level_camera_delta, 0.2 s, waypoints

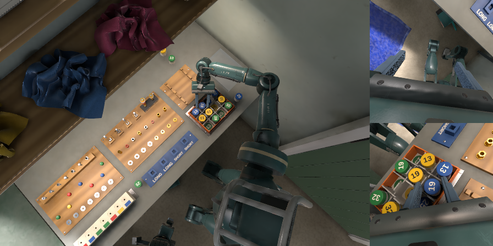R 84 1181 370, 0 71 -71, -100 0 0, 44. L -83 1008 -216, 0 100 0, 38 -1 93, 110. Base. Camera 1239, 0 97 23, 100 0 0

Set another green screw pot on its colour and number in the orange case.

R500481500 L500500500
